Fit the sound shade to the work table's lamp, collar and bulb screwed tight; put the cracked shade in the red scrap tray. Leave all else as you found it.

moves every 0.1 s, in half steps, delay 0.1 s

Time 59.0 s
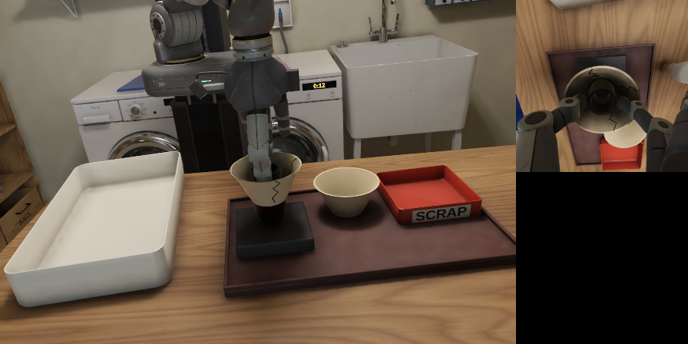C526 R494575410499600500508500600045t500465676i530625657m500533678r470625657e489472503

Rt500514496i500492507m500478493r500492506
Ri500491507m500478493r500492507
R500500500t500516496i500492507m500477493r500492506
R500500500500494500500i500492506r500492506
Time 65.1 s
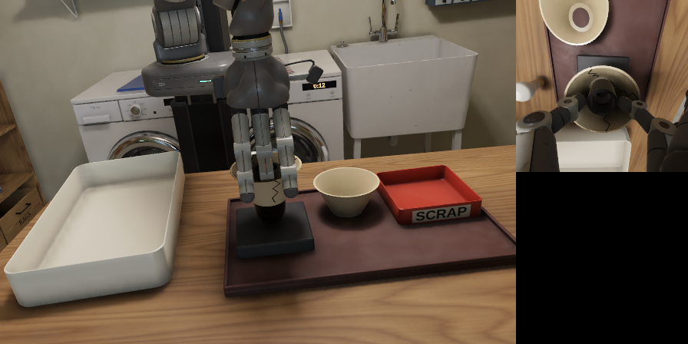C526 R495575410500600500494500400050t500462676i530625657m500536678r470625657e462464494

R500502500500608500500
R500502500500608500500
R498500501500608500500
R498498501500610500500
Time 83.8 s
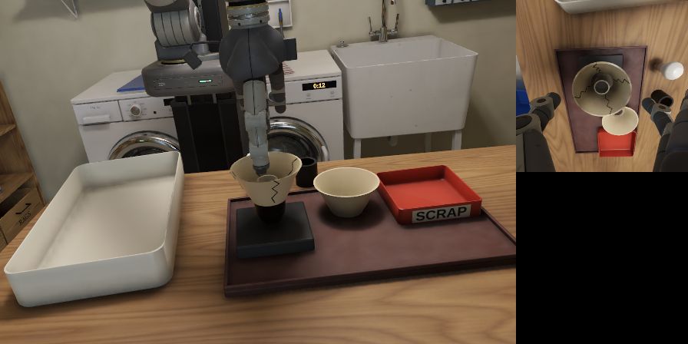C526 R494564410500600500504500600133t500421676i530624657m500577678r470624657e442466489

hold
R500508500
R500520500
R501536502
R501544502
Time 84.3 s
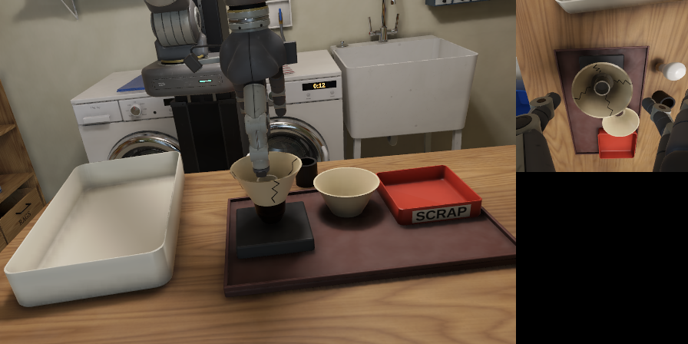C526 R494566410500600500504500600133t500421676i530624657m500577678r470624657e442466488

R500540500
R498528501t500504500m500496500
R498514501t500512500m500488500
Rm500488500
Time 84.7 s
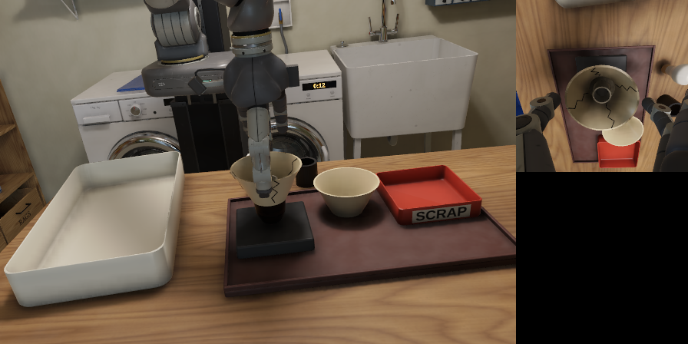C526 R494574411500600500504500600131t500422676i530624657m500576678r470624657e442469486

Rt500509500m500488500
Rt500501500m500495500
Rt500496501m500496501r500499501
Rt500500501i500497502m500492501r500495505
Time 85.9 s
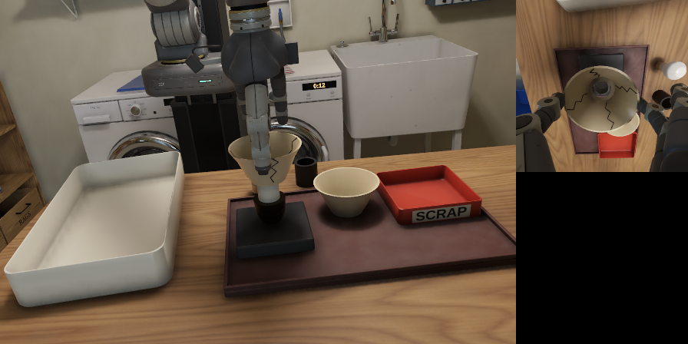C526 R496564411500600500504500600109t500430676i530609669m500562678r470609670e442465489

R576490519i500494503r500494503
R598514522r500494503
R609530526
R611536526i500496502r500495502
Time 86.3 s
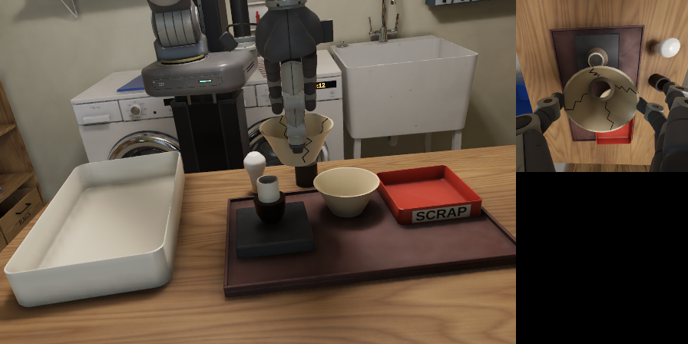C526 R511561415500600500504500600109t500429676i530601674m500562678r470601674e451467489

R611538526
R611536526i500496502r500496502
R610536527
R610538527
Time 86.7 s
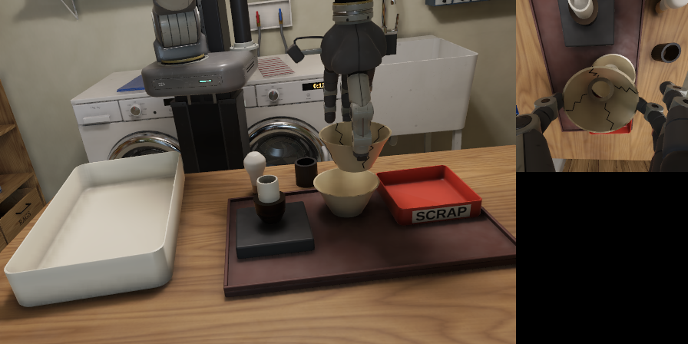C526 R536569420499600500504500600109t500429676i530597676m500562678r470596676e467476486

R606538526
R590538523
R570536517
R542528509
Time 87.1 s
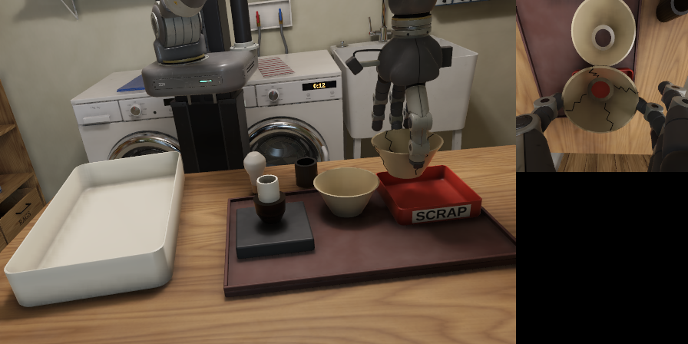C526 R559577426499600500504500600109t500429676i530596676m500561678r470595677e484488487

R522520505
hold
hold
hold
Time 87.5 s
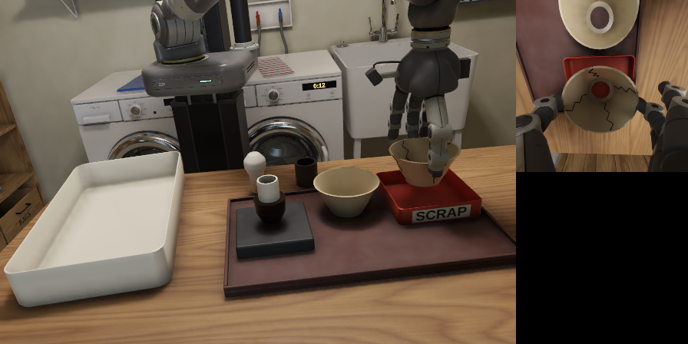C526 R565582427499600500504500600109t500429676i530596676m500561678r470594677e489494487

R500500500
R500500500
hold
hold
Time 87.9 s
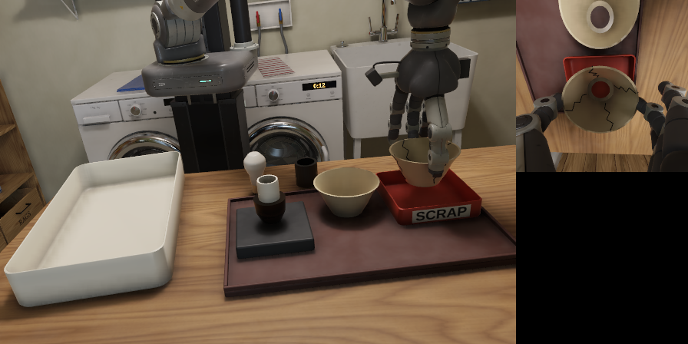C526 R565582427500600500504500600109t500429676i530596676m500561678r470594677e489494487

R498498501
R501500504
R500502506
R500510506
R500522503
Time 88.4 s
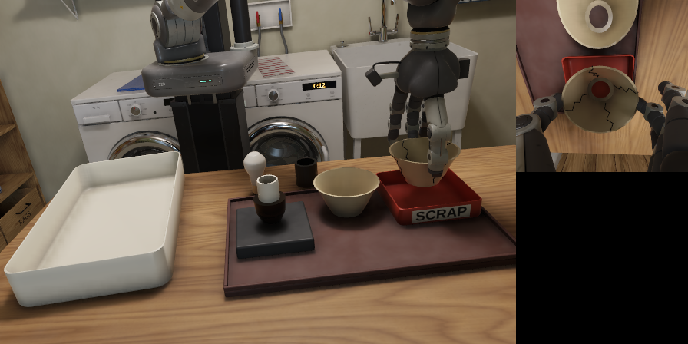C526 R565583428500600500504500600109t500429676i530596676m500561678r470594677e488493487

R500536503e495518488
R500542503e495520488
R498534501
R500522500t500507501i500499500m500491500
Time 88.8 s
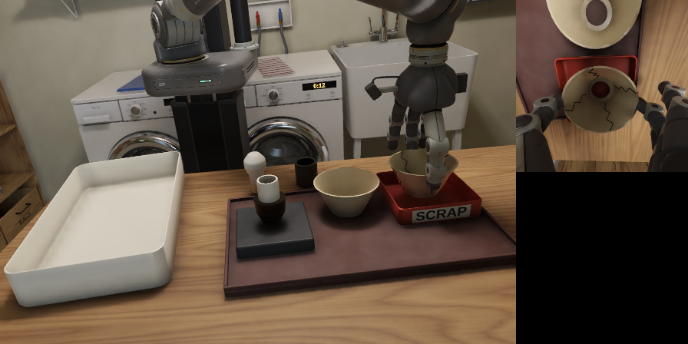C526 R565590429500600500504500600109t500429676i530596676m500561678r470594677e488496485

R500510500t500502500m500497500
R500504500t500499500i500501500m500501500
Rt500498500i500501500m500502500
Rt500496500m500503500
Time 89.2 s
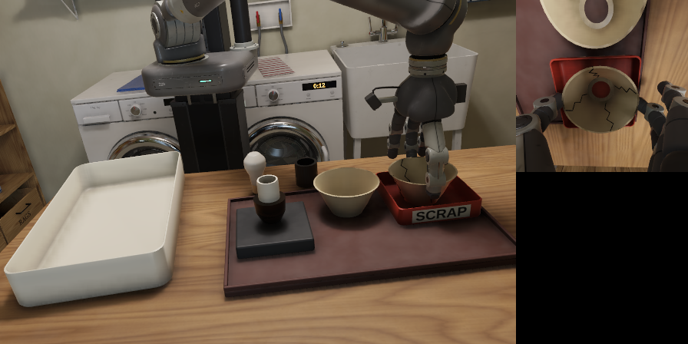C526 R565593429500600500504500600111t500428676i530596676m500563678r470594677e488498485

Rt500496501m500504500
Rt500491501i500514492m500513500r500515492
Rt500493500i500521487r500522487
Rt500497500i500520487r500522486
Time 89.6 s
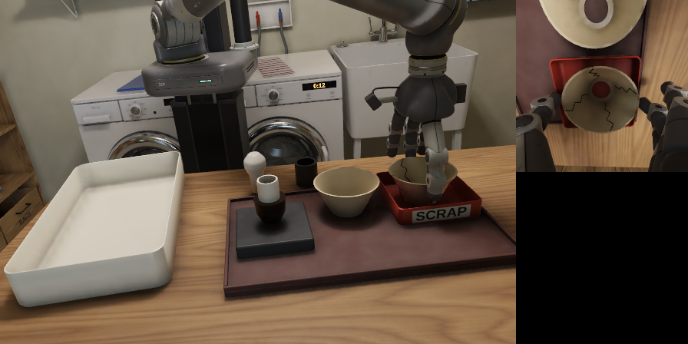C526 R565593429500600500504500600128t500421676i530603672m500572678r470602673e488498485

R500498500t500501500i500515489r500515489
R497490500i500509493r500509492
R494480500500502500500i500506495r500506495
R482470500500504500500
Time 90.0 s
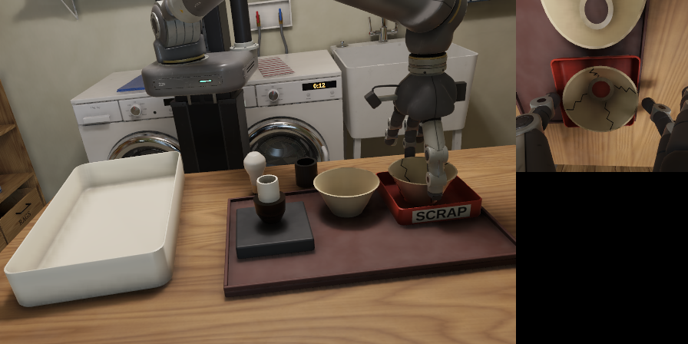C526 R565592429500600500504500600133t500420676i530622659m500577678r470621659e488497485

R466462497500504500500i500502498
R444456495502506499500
R424460497502510499500
R408474494500510500500
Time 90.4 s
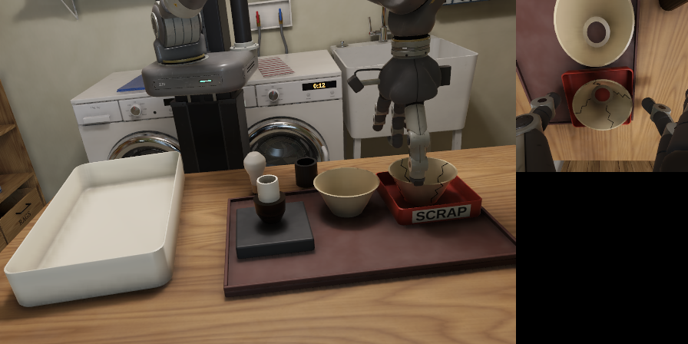C526 R556584428500600500509500600132t500421676i530624657m500577678r470625657e481489485

R403488494501510502500
R411500494501508502500
R425506495501506502500
R448508497503506500500
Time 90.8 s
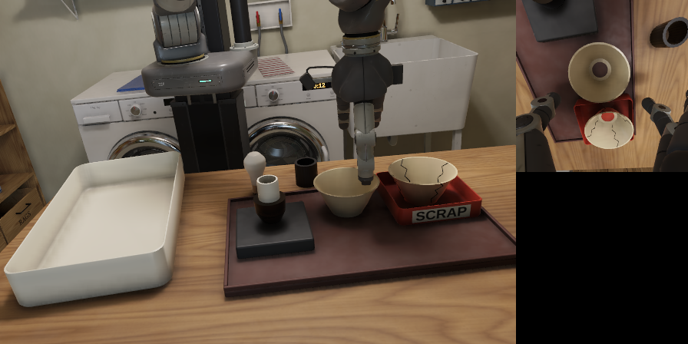C526 R536582427500600499515501599132t500421676i530625657m500577678r470624657e466477485

R469506497
R486504499
hold
hold
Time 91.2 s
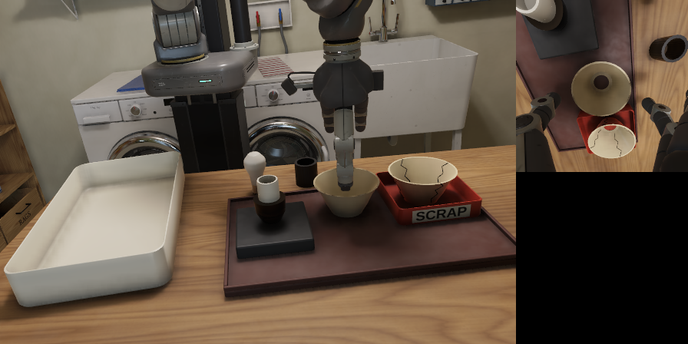C526 R530583426500600500517500598132t500421676i530625657m500577678r470624657e461474485

R500510500
R499520498
R499536498
R500544500
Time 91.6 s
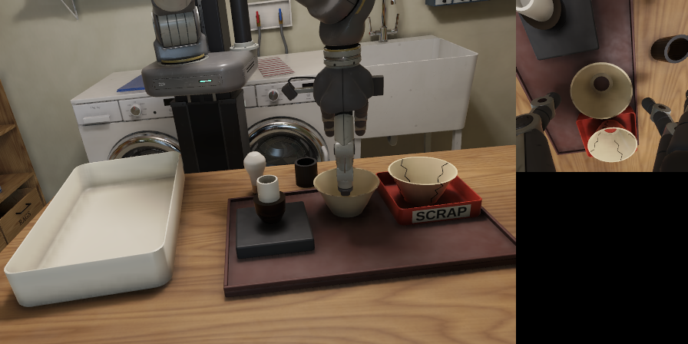C526 R530586426500600500517500598132t500421676i530625657m500577678r470624657e461476484

R500540500
R500526500t500504499m500496500
R500512500t500511499m500488500
R498504501t500511499m500488500
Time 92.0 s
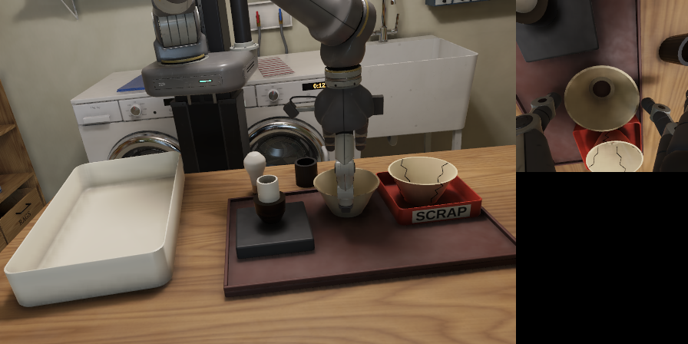C526 R530593426500600501517499598127t500423676i530625657m500574678r470624657e462479482

Rt500508500m500489500
R500500500t500496500m500498500
Rt500498501i500497502m500494501r500498502
Rt500503501i500493506m500489501r500494505
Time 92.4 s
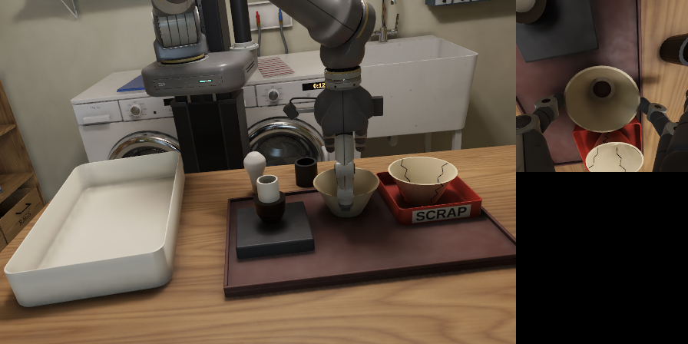C526 R530594426500600500517500598116t500427676i530624657m500567678r470624657e462480482

R500498500t500506501i500492506m500488501r500493506
R498488501500502500500t500508501i500492506m500486500r500492506
R497474500500506500500t500511501i500492506r500492506
R492452496500512500500i500492505m500487500r500492506
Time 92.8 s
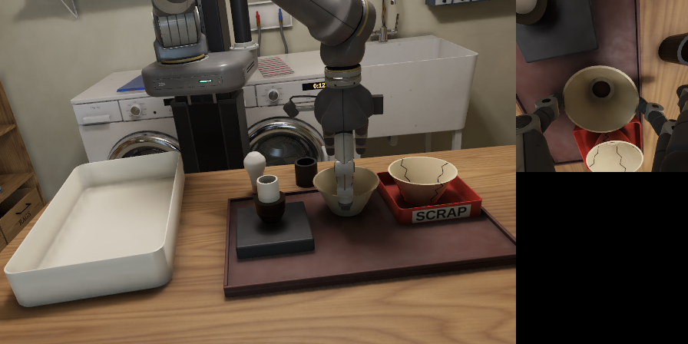C526 R530592426500600500519500598112t500427676i530615664m500562678r470616664e462479482

R482432491500520500500i500492505r500492505
R464414486500530500500i500492505r500492505
R449406477500538500500i500492505r500492505
R437410472500540500500i500492504r500492504
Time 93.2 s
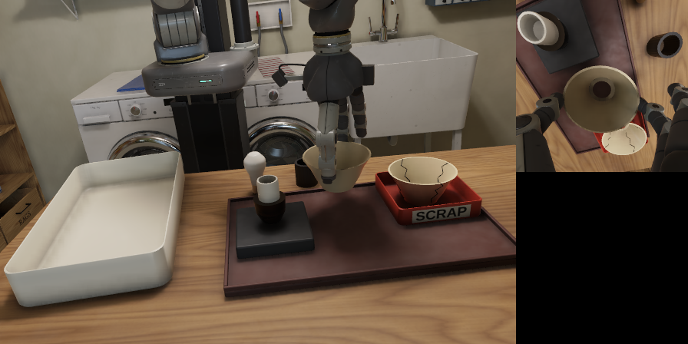C526 R524576423500600500536500593111t500428676i530605671m500563678r470606671e459472487

R425422467500540500500i500492504r500494503
R416442463500542500500i500493504r500496502
R412464462501542502500r500495502
R421488465501536502500
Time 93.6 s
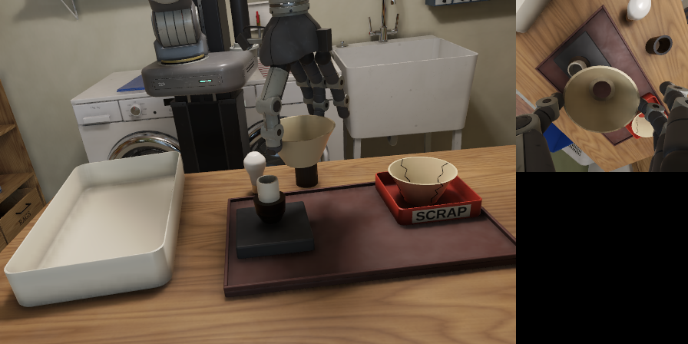C526 R507561416501600499564500577111t500429676i530596676m500563678r470599675e451463492

R434506472500530500500
R456514482500522500500
R477512491500514500500
R492508496
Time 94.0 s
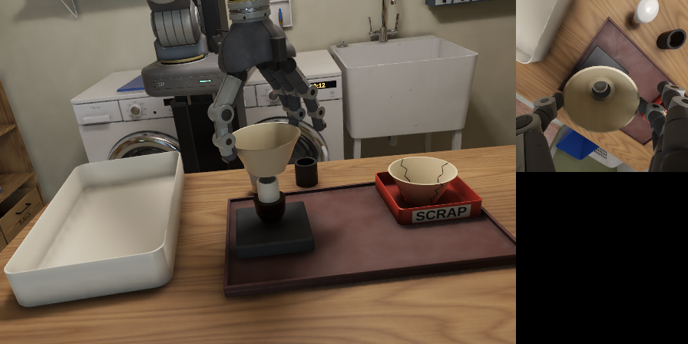C526 R495563411501600500578499562111t500429676i530595677m500563678r470595676e446463491

hold
R500498500
hold
hold
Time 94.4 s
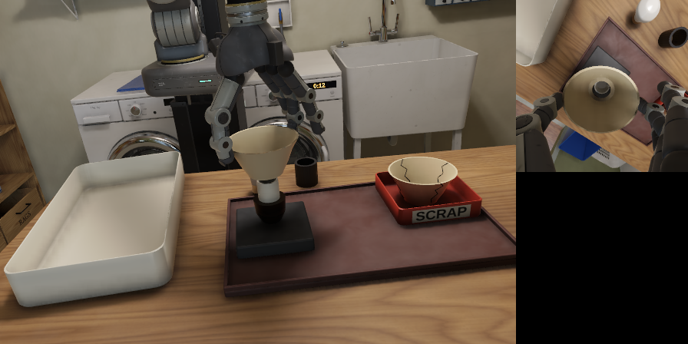C526 R494563411501600500579500561111t500429676i530595677m500563678r470595676e446463491

hold
R500500500
R500502500
R500510503
R500520503
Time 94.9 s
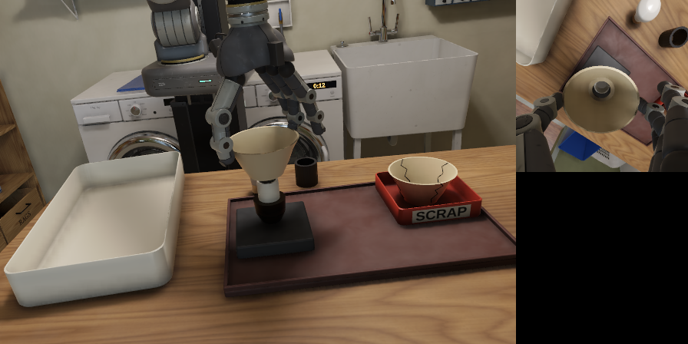C526 R494564410500600500579500561111t500429676i530595677m500563678r470595676e446463491

R498528501
R500534500
R500536500
R500532500
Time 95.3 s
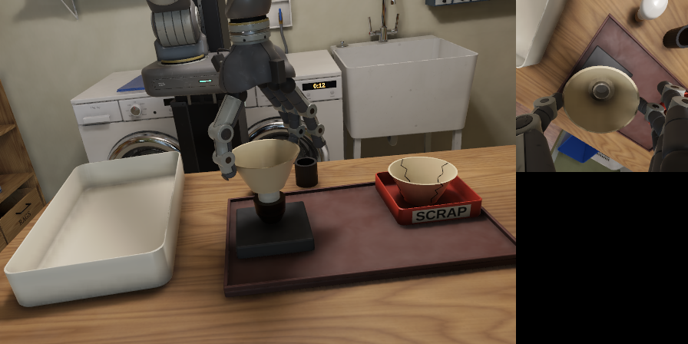C526 R494571411500600500579500561111t500429676i530595677m500563678r470595676e446465489

R500524500
R498514501
R498506501
hold
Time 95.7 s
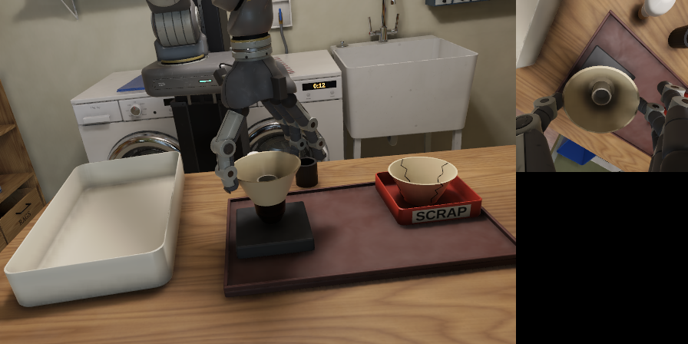C526 R494575411500600500579500561111t500429676i530595677m500563678r470595676e446467488

R500500500
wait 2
Rt500507501m500490501
R500498500t500502500m500497500
Rt500499500m500501500
R500496500t500498500m500502500
Rt500497500m500503500
R500494500t500496501m500504500
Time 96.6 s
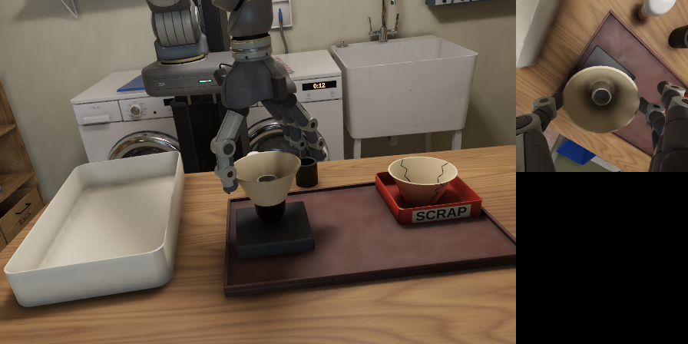C526 R494575411500600500579500561114t500427676i530595677m500565678r470595676e446467488

R500488500t500491501i500515492m500513500r500514493
R500478503t500498500i500530480m500496500r500530481
R502462506500498500500t500508499m500489500
R504450515500496500500t500509499m500489500
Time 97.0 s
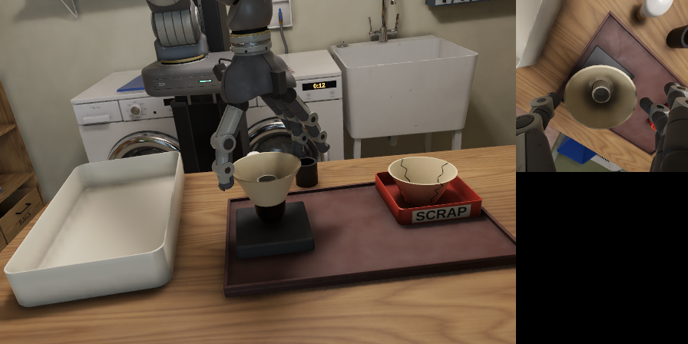C526 R494573411500600500579500561128t500420677i530609669m500572678r470610669e446466489

R510448531501494502500m500488500
R518456553501494502500t500503500m500488500
R529474575500492500500t500505500m500488500
R535494591500492500500t500509500m500488500
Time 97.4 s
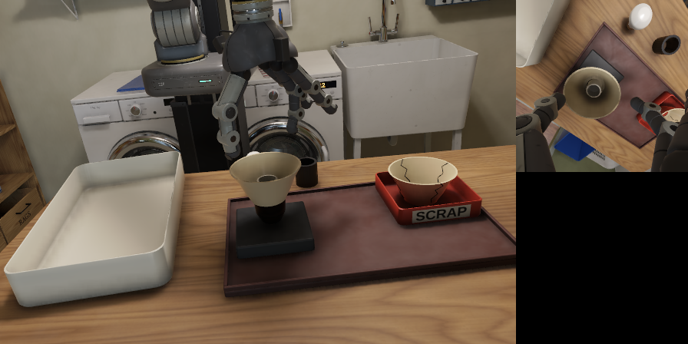C526 R497562418500600500576500565103t500429676i530624657m500555678r470624657e446459495

R535516596500492500500t500512500m500489500
R535532594500492500500t500512500m500495500
R534548589503492500500t500511500m500496500
R533558585503490500500t500510500
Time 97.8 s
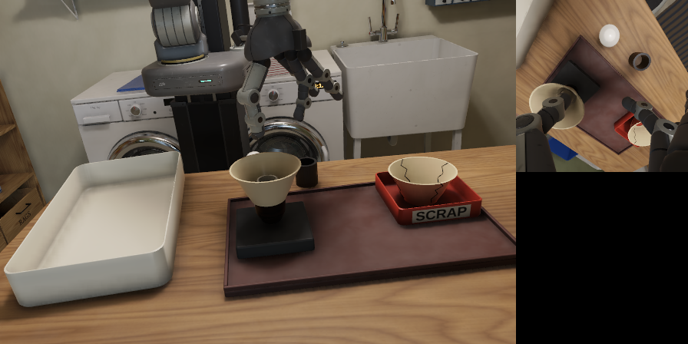C526 R504565438500600499572501569080t500440676i530624657m500543678r470625657e447451505

R530568579502490499500t500510500
R527570575500492500500t500511500
R522566563500494500500t500501500i500500501m500496500
R519556547502494499500t500503499i500496504m500492498r500497502
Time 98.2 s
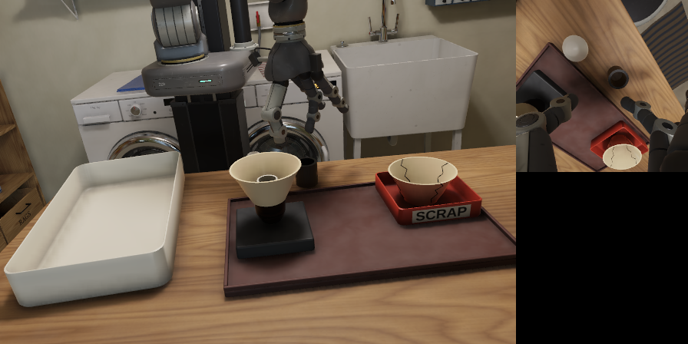C526 R511579456500600500567501574066t500451676i530624657m500541678r470625657e451451506

R511540528t500501500i500501500m500500499r500500499
R504526515500498500500t500505500i500499501m500498500r500499500
R501512507i500501498m500505501r500502498
Ri500501499m500503501
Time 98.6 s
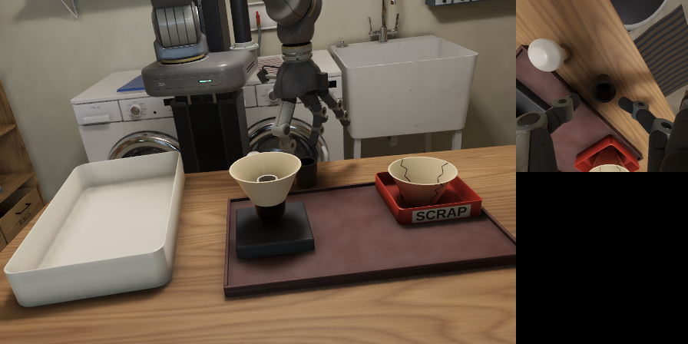C526 R514589463500600500565500576060t500454676i530624658m500537677r470623658e454453504

Ri500504496
hold
R500500500i500504496r500501500
R500508500i500504496
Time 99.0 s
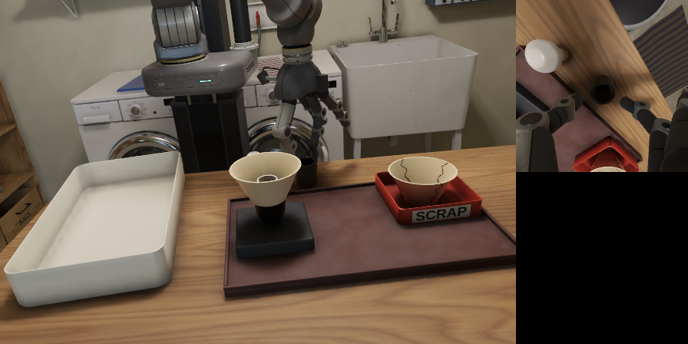C526 R514589463500600500565500576060t500457676i530622659m500540678r470624657e454453504

R500518500
R501532502i500503497
R501540502
R500536500
